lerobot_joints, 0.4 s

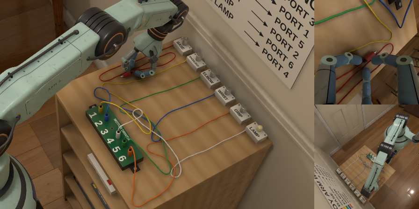R joints -18 71 38 6 92 -104, 508 210 14, -51 -1 -86, -44 86 26, 24, tips 0 -20 133, 17 10 133, -17 10 133. Torso joints 264. Base. Camera -102 -643 1249, 40 45 -80, 84 -54 11
{"j1.pos": -17.5, "j2.pos": 71.5, "j3.pos": 38.4, "j4.pos": 6.2, "j5.pos": 91.8, "j6.pos": -104.3, "grip.pos": 17, "thumb_x.pos": 0.0, "thumb_y.pos": -20.0, "thumb_z.pos": 132.7, "index_x.pos": 16.8, "index_y.pos": 9.6, "index_z.pos": 132.6, "middle_x.pos": -17.4, "middle_y.pos": 9.7, "middle_z.pos": 132.8, "t1.pos": 263.9, "forward.pos": 0.0, "left.pos": 0.0, "turn_left.pos": 0.0}

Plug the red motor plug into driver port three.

{"j1.pos": -17.3, "j2.pos": 75.2, "j3.pos": 33.3, "j4.pos": 6.5, "j5.pos": 95.1, "j6.pos": -104.2, "grip.pos": 17, "thumb_x.pos": 0.0, "thumb_y.pos": -19.8, "thumb_z.pos": 133.2, "index_x.pos": 16.9, "index_y.pos": 9.6, "index_z.pos": 132.6, "middle_x.pos": -17.3, "middle_y.pos": 10.0, "middle_z.pos": 132.2, "t1.pos": 264.0, "forward.pos": -0.1, "left.pos": 0.0, "turn_left.pos": 0.0}
